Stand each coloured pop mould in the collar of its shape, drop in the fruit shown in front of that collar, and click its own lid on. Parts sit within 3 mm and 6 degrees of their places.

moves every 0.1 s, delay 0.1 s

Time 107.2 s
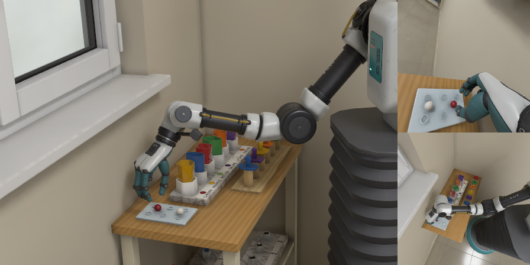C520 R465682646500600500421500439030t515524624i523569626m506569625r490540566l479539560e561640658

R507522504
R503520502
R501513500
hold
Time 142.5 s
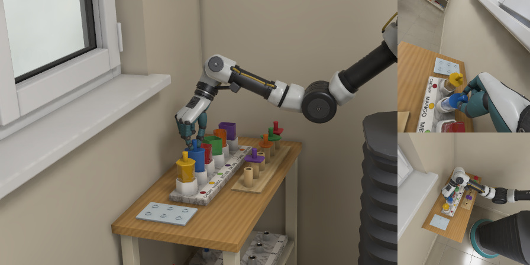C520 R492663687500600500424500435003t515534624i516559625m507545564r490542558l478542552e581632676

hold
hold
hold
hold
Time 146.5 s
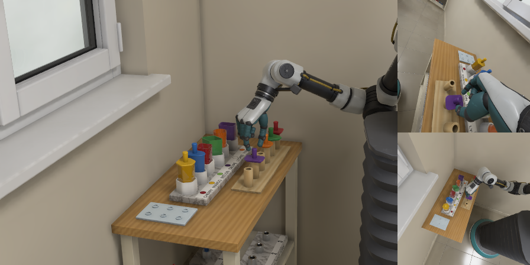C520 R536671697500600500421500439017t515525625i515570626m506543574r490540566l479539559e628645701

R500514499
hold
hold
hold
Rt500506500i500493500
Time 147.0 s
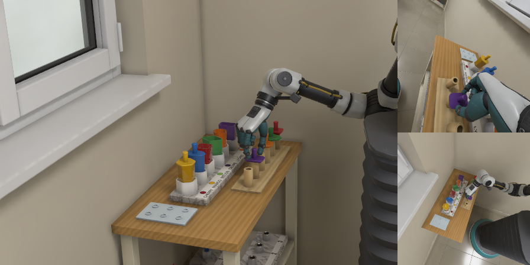C520 R536676697500600500421500439017t515525625i515570626m506543574r490540566l479539559e628647698

hold
Rt500506500i501493500
Rt500505500i501493500
Rt500505500i501493500
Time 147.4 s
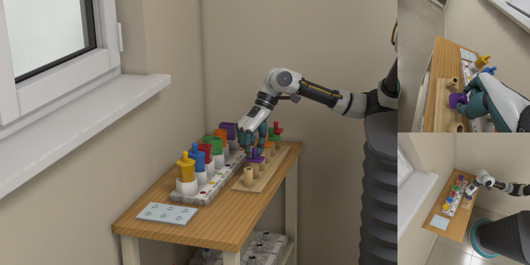C520 R536676697500600500421500439007t515531625i515563626m506543574r490540566l479539559e628647698

Rt500505500i501493500
Rt500502499i500496499
Rt501506498i501493497m500500499r500500499l500501499
Rt501509497i501491497m501500497r500500497l501500497
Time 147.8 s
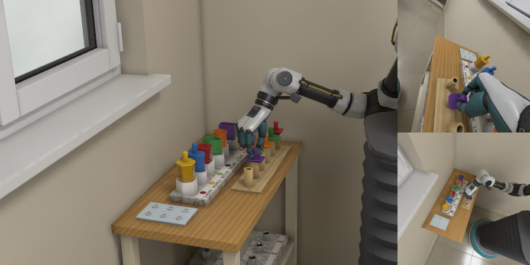C520 R536676697500600500421500439004t515532625i516559626m506543574r490540566l479539559e628646698

Rt501510497
Rm500500497r500500497l501500497
Rm500500497r500500497l500500497
R501492499i501491497m500500497
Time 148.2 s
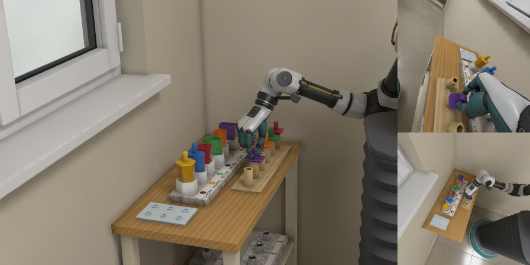C520 R536676697500600500421500439003t515533624i516558626m506543571r490540562l479539556e628647698

R501479499t500508498m500500497r500500497l500501498
R500467499
R500461499m500500497r499501498l500501499
R498461505
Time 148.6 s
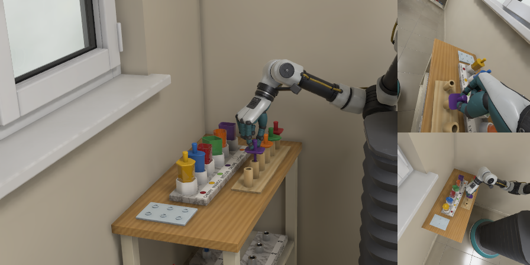C520 R536667697500600500421500439003t515533625i516558626m506544568r491540559l479540553e628644701

R494460517
R489465531m500501498r500501499l500501499
R486475543
R483485550
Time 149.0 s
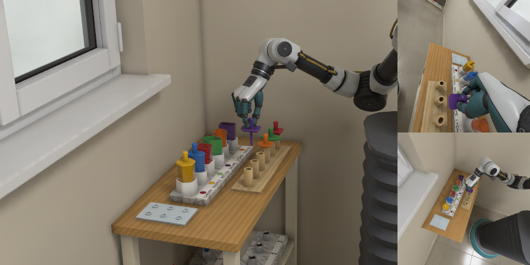C520 R533653705500600500421500439003t515533625i516558626m507544565r490541558l478541553e624636710

R482491552500501501500
R482494553
R483497552
R483498551501500500500
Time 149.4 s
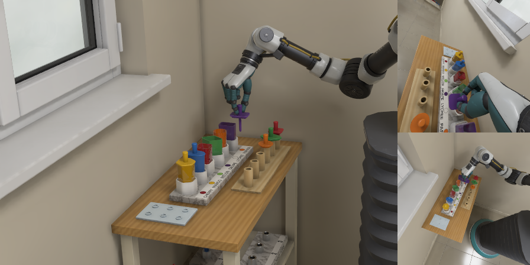C520 R526650727500600499420499440004t515533625i516558626m507545565r490542558l478541552e615627716

R483498549
R486497543
R490497532
R494498518
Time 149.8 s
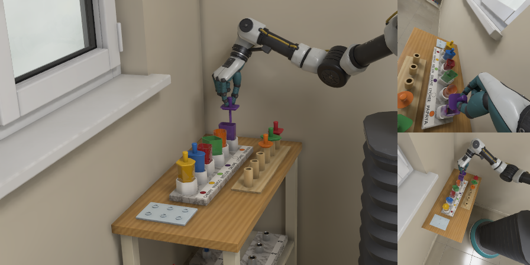C520 R519650746500600499420499440004t515533625i516558626m507545565r490542558l478541552e600618715

R498498507
hold
hold
hold
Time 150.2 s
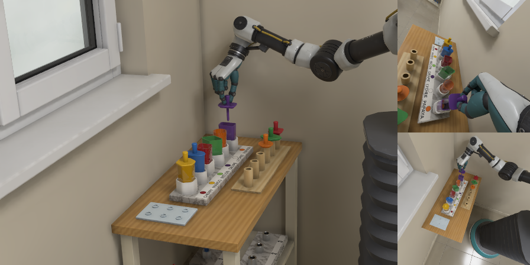C520 R518650750500600500420500440004t515533625i516558626m507545565r490542558l478541552e594613714

hold
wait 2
R502498497
hold
hold
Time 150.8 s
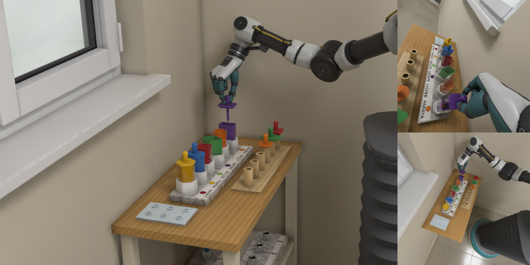C520 R518650749500600500420500440004t515533625i516558626m507545565r490542558l478541552e594613714

hold
R501504499500502500500
R500511498499504500500
R500520498
R500525498
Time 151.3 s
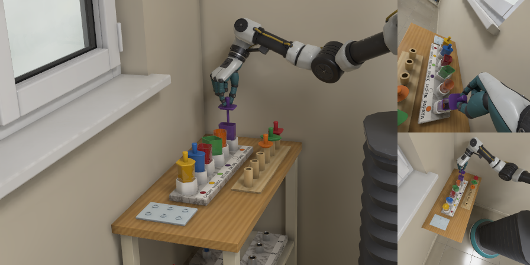C520 R518653749500600500419500442004t515533625i516558626m507545565r490542558l478541552e595614714

R501524499
R501520498
R501514498
R502511498
